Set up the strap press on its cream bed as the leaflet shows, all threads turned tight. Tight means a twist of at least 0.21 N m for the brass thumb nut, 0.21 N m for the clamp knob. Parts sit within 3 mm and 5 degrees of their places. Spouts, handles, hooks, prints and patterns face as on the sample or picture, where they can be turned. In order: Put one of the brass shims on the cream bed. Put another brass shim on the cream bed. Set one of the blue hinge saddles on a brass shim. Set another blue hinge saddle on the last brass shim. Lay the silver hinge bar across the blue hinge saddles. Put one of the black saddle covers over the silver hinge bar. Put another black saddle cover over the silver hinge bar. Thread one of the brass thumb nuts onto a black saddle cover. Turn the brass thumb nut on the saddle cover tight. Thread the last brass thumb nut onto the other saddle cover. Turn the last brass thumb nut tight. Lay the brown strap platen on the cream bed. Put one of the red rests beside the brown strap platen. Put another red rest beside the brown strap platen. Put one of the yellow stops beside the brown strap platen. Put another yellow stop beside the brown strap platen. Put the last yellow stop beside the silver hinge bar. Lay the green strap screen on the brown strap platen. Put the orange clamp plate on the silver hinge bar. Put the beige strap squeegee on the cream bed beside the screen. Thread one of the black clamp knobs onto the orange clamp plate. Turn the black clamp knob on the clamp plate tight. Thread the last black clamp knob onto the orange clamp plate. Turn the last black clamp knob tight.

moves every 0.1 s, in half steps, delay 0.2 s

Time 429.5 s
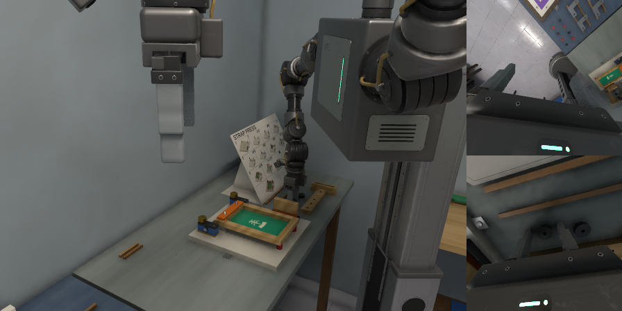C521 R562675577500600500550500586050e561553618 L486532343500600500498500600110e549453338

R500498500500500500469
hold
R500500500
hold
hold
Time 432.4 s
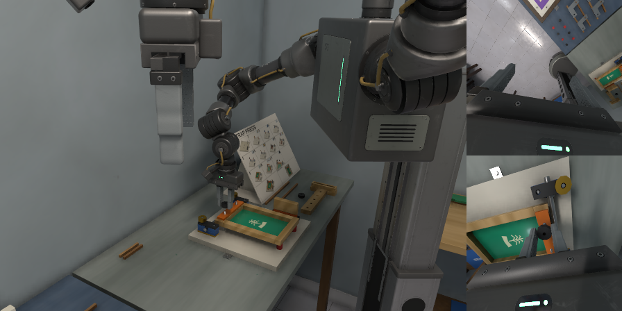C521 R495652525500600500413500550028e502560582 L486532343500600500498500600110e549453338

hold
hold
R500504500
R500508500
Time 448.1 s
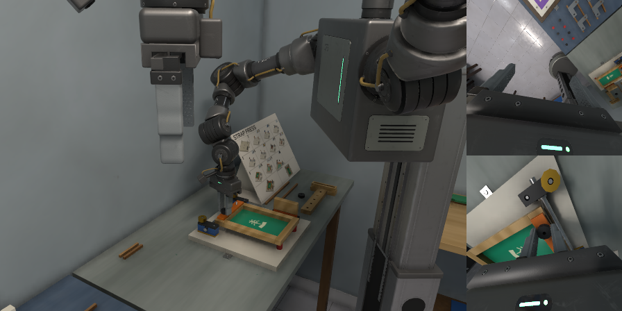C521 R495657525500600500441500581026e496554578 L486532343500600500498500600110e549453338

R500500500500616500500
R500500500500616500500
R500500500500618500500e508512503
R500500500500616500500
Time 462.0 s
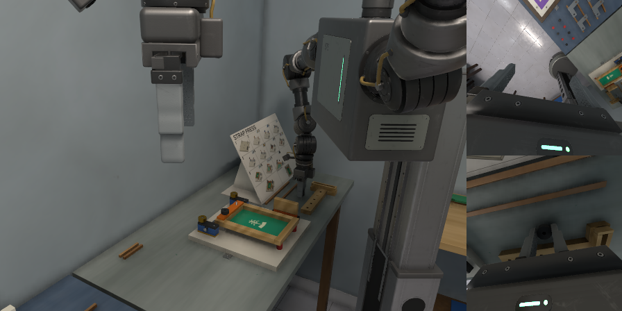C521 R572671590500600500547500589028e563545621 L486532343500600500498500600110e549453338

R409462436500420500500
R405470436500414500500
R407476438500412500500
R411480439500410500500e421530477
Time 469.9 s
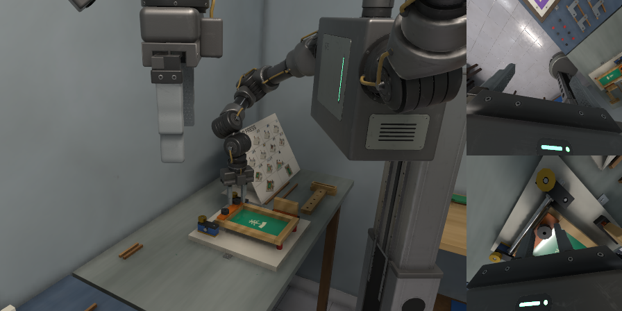C521 R505657543500600500590500544039e519562597 L486532343500600500498500600110e549453338

R500500500500392500500
R500500500500394500500e490488500
R500498500498392500500
R500498500498392500500
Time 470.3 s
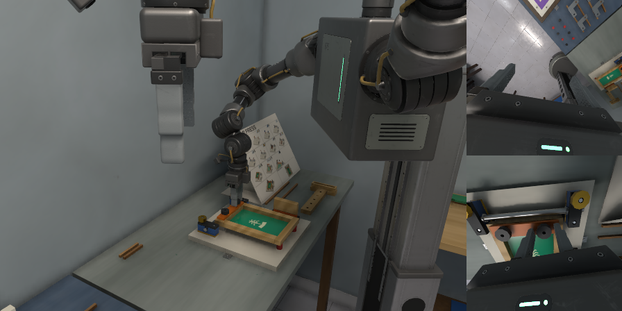C521 R505657543500600500528500596039e518561597 L486532343500600500498500600110e549453338

R500500500500394500500
R500500500500392500500
R500500500500390500500e488488498
R500498500500390500500
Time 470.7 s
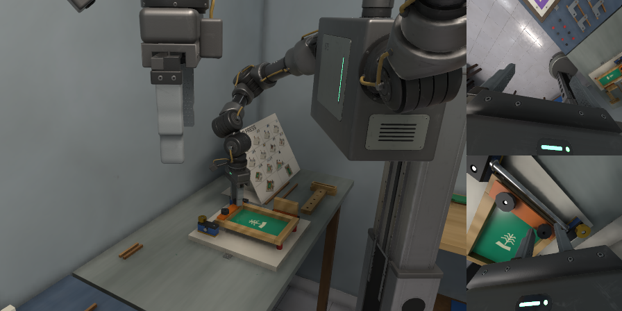C521 R505657543500600500450500587039e516559597 L486532343500600500498500600110e549453338

R500500500500394500500
R500500500500406500500
R500500500500420500500
R500500500498452500500
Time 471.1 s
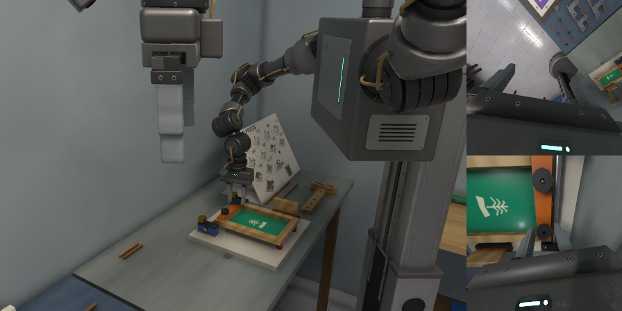C521 R505657543500600500403500522039e514557596 L486532343500600500498500600110e549453338

R500500500498484500500
hold
hold
R500498500500500500461
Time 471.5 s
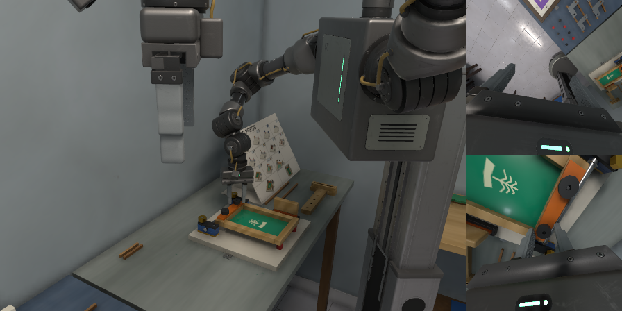C521 R505657543500600499401500484039e513556596 L486532343500600500498500600110e549453338

hold
R500500500
hold
hold
hold
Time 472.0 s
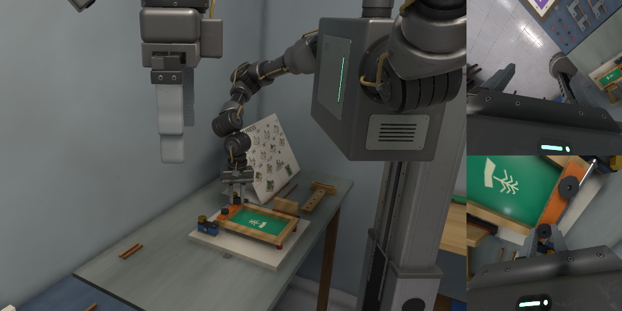C521 R505657543500600499401500484027e513556596 L486532343500600500498500600110e549453338

R500500500500518500500
R500500500502552500500
R500500500502580500500e502504500
R500500500500596500500
R500500500500604500500
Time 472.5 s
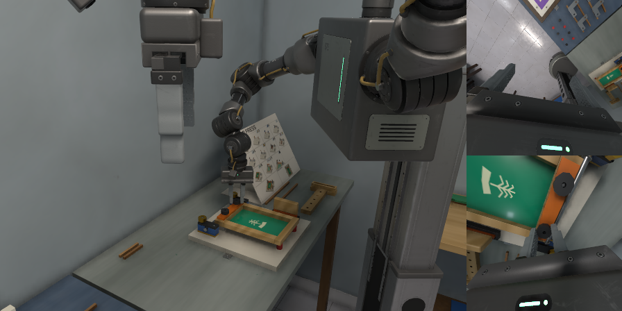C521 R505657543500600500400500502027e514556596 L486532343500600500498500600110e549453338

R500500500500608500500
R500500500500608500500e506506503
R500500500500608500500
R500500500500608500500
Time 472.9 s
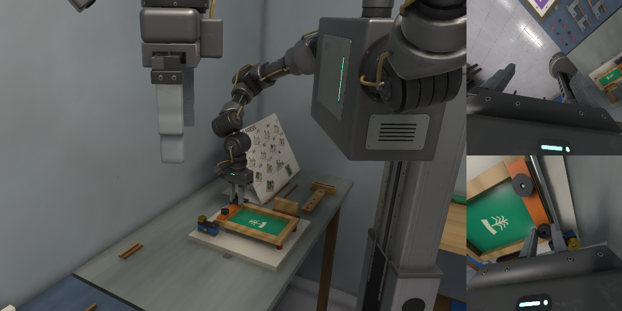C521 R505657543500600500429500571027e515558596 L486532343500600500498500600110e549453338

R500500500500608500500
R500500500500608500500
R500500500502608500500e502506498
R500500500502608500500
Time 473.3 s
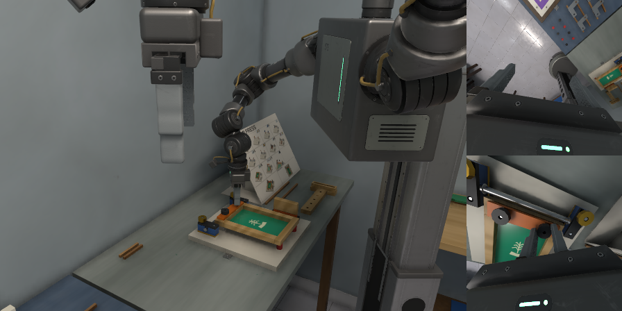C521 R505657543500600500503500600027e517560597 L486532343500600500498500600110e549453338

R500500500500606500500
R500500500500608500500
R500500500500608500500
R500500500500608500500e502504498
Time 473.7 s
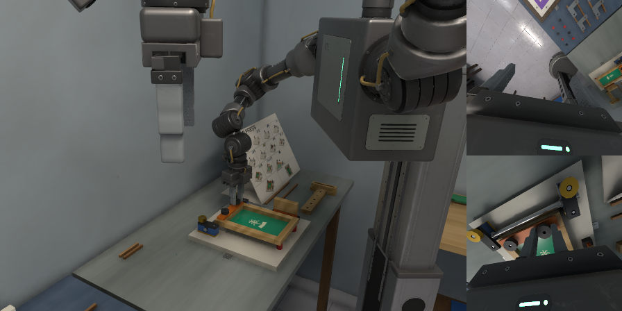C521 R505657543500600500575500567027e519562597 L486532343500600500498500600110e549453338

R500500500500608500500
R500500500500608500500
R500500500500610500500
R500500500500608500500
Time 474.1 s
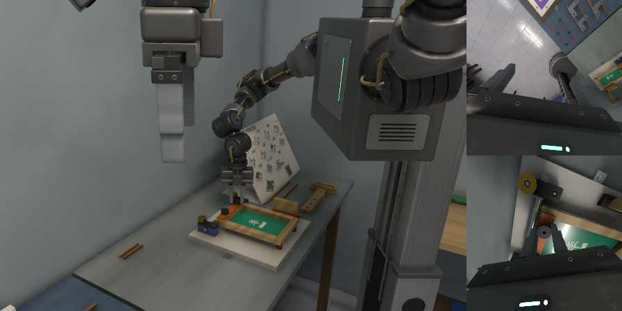C521 R505657543500600500600500491027e520563597 L486532343500600500498500600110e549453338

R500500500500608500500
R500500500500608500500e502504500
R500500500500610500500
R500500500500604500500
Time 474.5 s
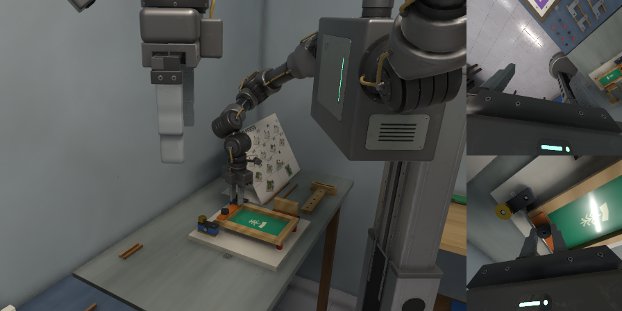C521 R505657543500600500562500422027e522565597 L486532343500600500498500600110e549453338

R500500500500590500500
R500500500500564500512
R500500500500530500500
hold
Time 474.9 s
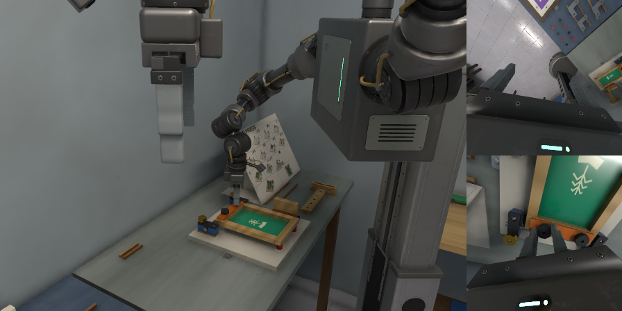C521 R505657543500600500490500400027e523567597 L486532343500600500498500600110e549453338

hold
R500500500500480500500
R500500500500448500500
R502500500500420500500
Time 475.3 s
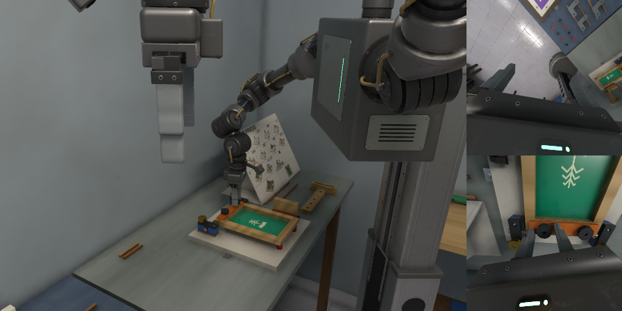C521 R505657543500600500477500403039e523567597 L486532343500600500498500600110e549453338

R502500500500404500500e490488500
R500500500500394500500
R498500500500392500500
R500500500500392500500
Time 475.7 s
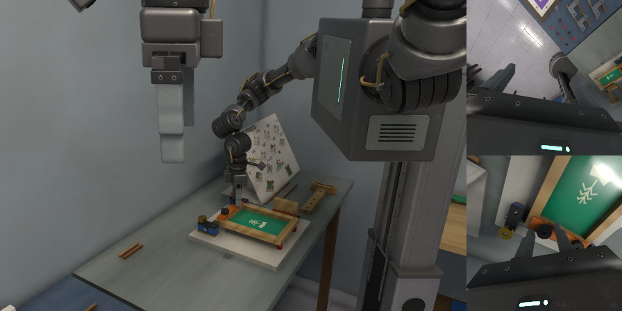C521 R505657543500600500530500405039e522566597 L486532343500600500498500600110e549453338

R500500500500390500500
R500500500500392500500
R500500500500392500500e490488500
R500500500500392500500
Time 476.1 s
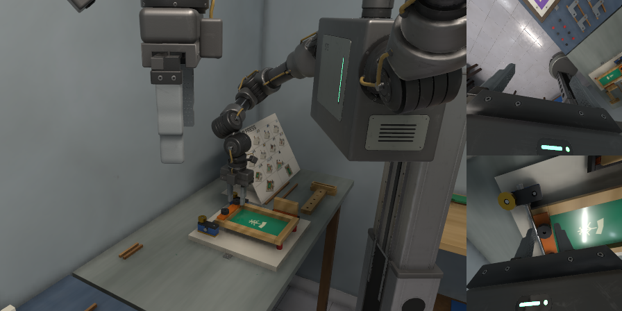C521 R505657543500600500591500458039e521564597 L486532343500600500498500600110e549453338

R500498500500394500500
R500498500500392500500
R500500500500390500500
R502500500500392500500
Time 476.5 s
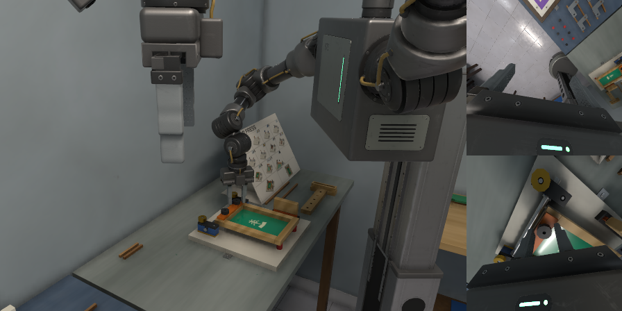C521 R505657543500600500593500536039e519562597 L486532343500600500498500600110e549453338

R500500500500394500500e492488501
R500500500500392500500
R500500500500392500500
R500500500500392500500
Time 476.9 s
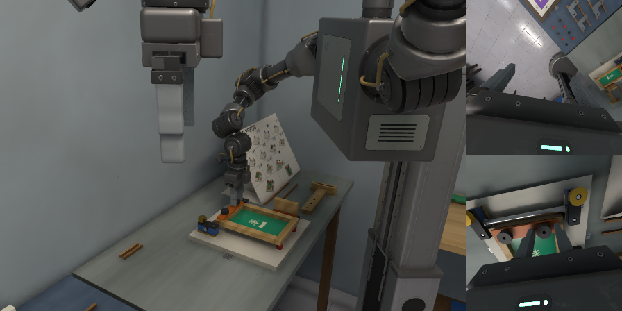C521 R505657543500600500537500593039e517561597 L486532343500600500498500600110e549453338

R500500500498392500500
R500500500498394500500e492488501
R500500502500392500500
R500498500500398500500
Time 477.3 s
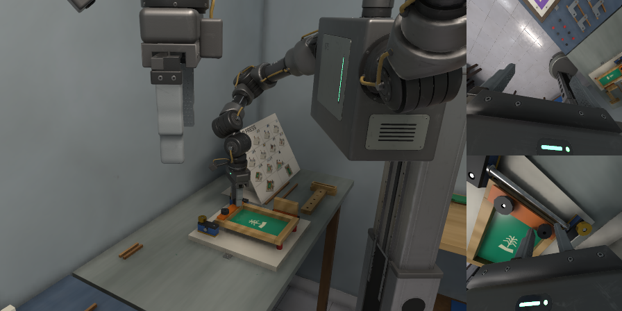C521 R505657543500600500457500590039e516559597 L486532343500600500498500600110e549453338

R502500500500408500500
R500500500500434500500
R500500500500470500500
hold
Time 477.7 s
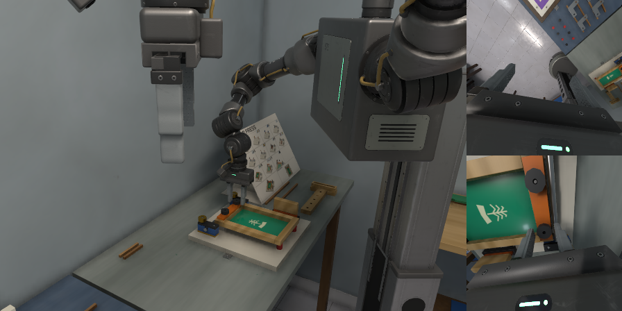C521 R505657543500600500407500536039e514557596 L486532343500600500498500600110e549453338

R500500500500500500500
hold
R500500500500500500461
hold
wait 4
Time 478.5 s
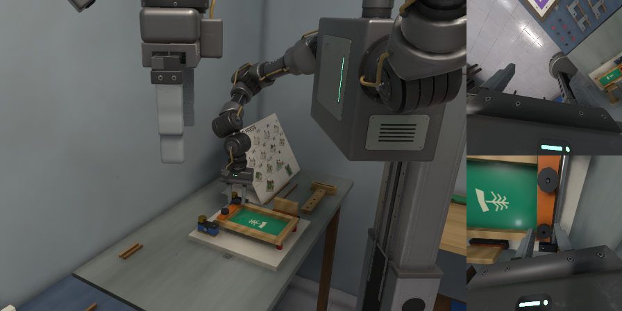C521 R505657543500600500403500523039e514557596 L486532343500600500498500600110e549453338

hold
hold
R500500500500518500500
R500500500500552500500
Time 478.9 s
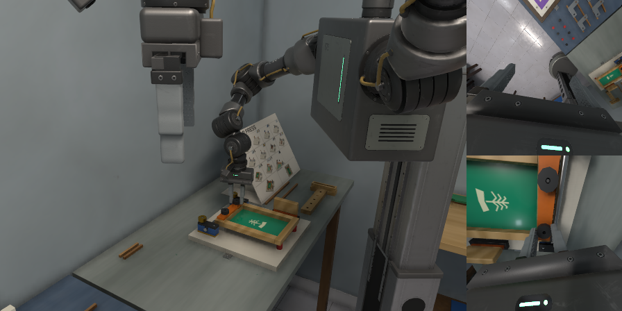C521 R505657543500600500403500523027e514557596 L486532343500600500498500600110e549453338

R500500500500580500500e502502500
R500500500500596500500
R500500500500606500500
R500500500500606500500
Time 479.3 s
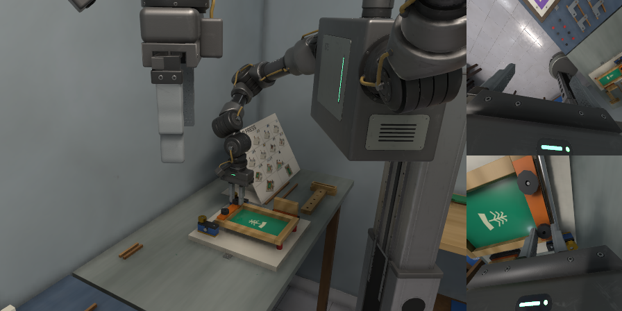C521 R505657543500600500422500562027e515557596 L486532343500600500498500600110e549453338

R500500500500608500500
R500500500500610500500
R500500500500608500500e504504501
R500500500500608500500
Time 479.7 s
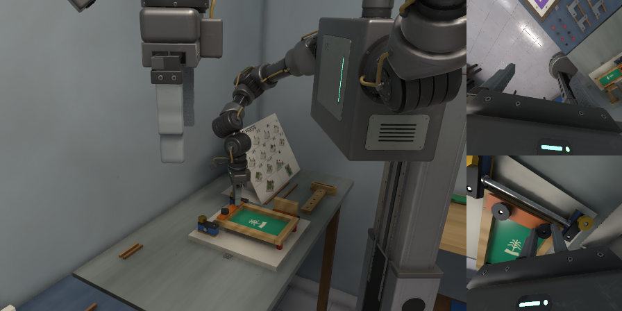C521 R505657543500600500491500600027e517560597 L486532343500600500498500600110e549453338

R500500500500608500500
R500500500500608500500
R500500500500608500500
R500500500500608500500
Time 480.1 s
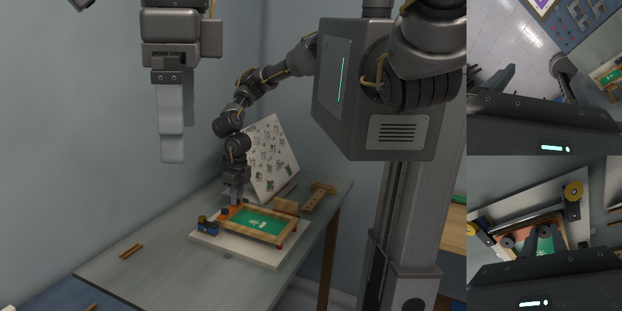C521 R505657543500600500566500575027e518561597 L486532343500600500498500600110e549453338

R500500500500608500500e502504500
R500500500500608500500
R500500500500608500500
R500500500500608500500
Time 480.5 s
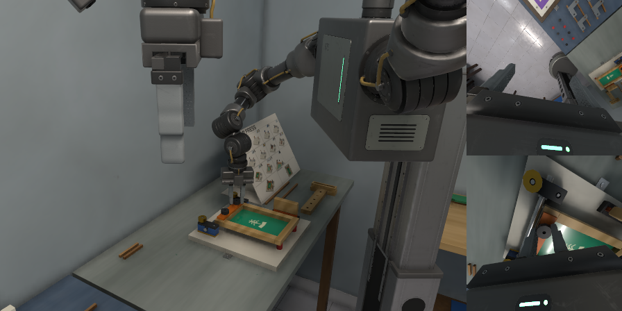C521 R505657543500600500600500502027e520563597 L486532343500600500498500600110e549453338

R500500500500608500500
R500500500500608500500
R502500500500608500500e504504499
R502500500500608500500
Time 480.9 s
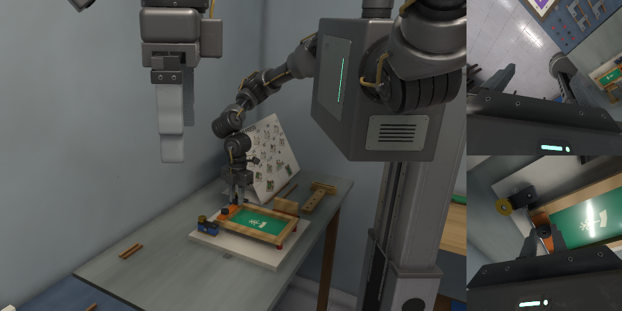C521 R505657543500600500570500429027e521565597 L486532343500600500498500600110e549453338

R502500500500602500500
R502500500500592500500
R500500500500566500512
R500500500500532500500
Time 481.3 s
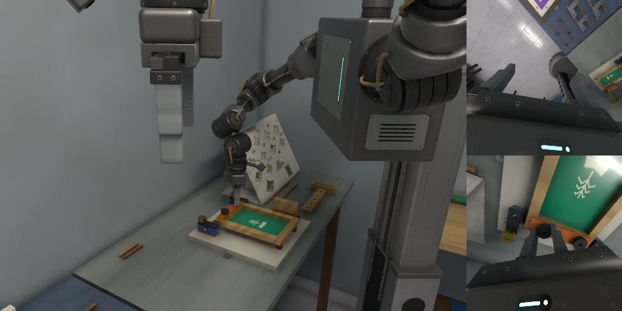C521 R505657543500600500500500400027e523566597 L486532343500600500498500600110e549453338

hold
hold
R500498500500480500500
R500498500500444500500
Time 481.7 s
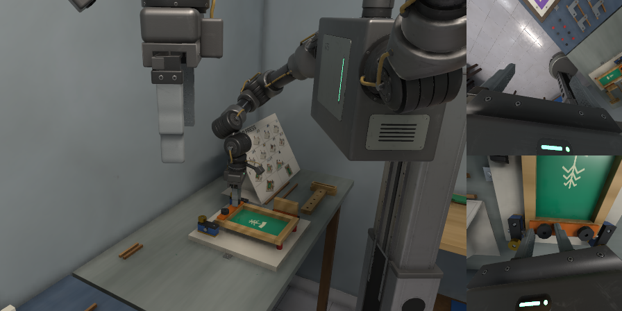C521 R505657543500600500478500402039e523567597 L486532343500600500498500600110e549453338

R500500500500414500500e490490500
R502500500500394500500
R500500500500388500500
R500500500500384500500
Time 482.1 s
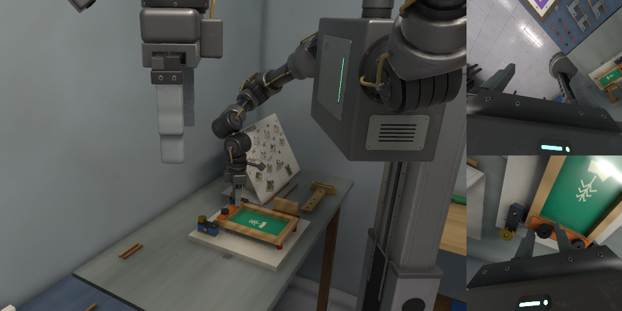C521 R505657543500600500525500403039e522566597 L486532343500600500498500600110e549453338

R500500500500384500500
R500500500500382500500e488488498
R500500500500384500500
R500498500500382500500
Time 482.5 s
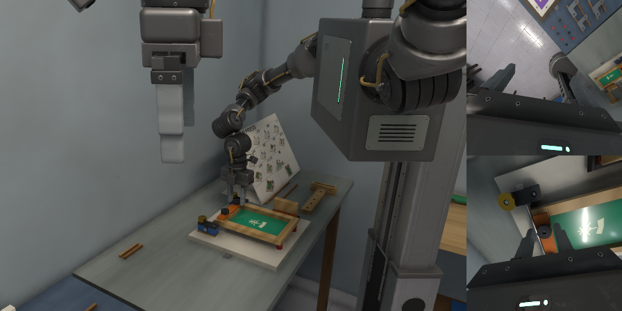C521 R505657543500600500590500457039e521565597 L486532343500600500498500600110e549453338

R500498500500384500500
R500500500500384500500
R500500500500384500500
R500500500500386500500e490488498
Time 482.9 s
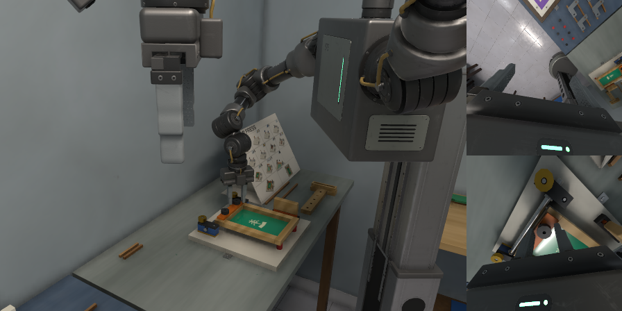C521 R505657543500600500590500543039e519563597 L486532343500600500498500600110e549453338

R500500500500382500500
R500500500500384500500
R502500500500386500500
R502500500500384500500e490488500
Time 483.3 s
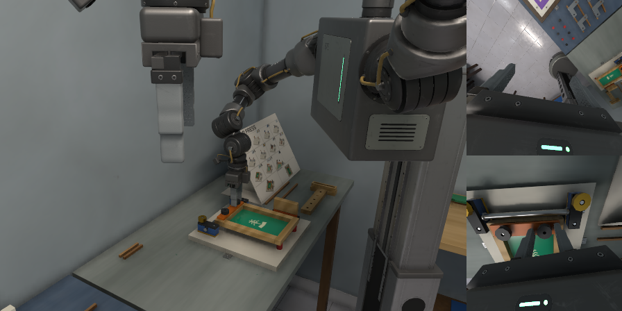C521 R505657543500600500524500597039e517560597 L486532343500600500498500600110e549453338

R500500500500384500500
R500500500500384500500
R498500500498384500500
R500500500498384500500
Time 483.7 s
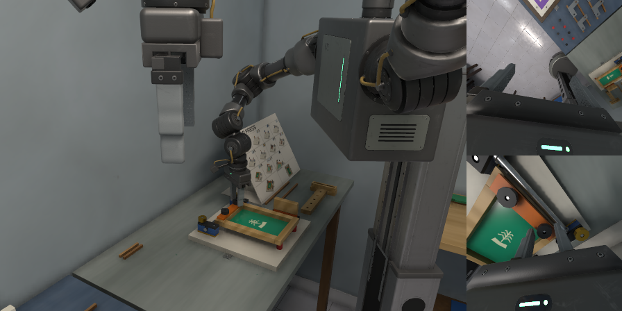C521 R505657543500600500441500581039e515559596 L486532343500600500498500600110e549453338

R500498500500384500500e488488496
R500498500500384500500
R500500498500392500500
R500500500500402500500
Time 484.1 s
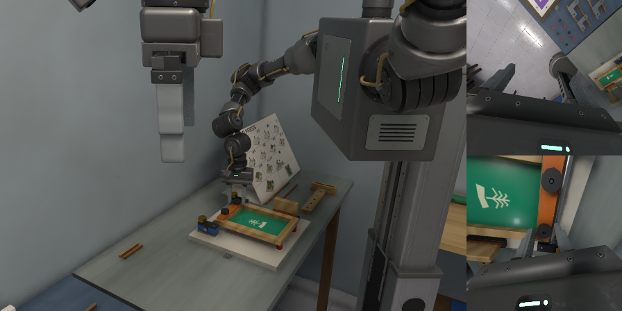C521 R505657543500600500400500506039e514557596 L486532343500600500498500600110e549453338

R500500500500428500500
R502500500500466500500
hold
hold
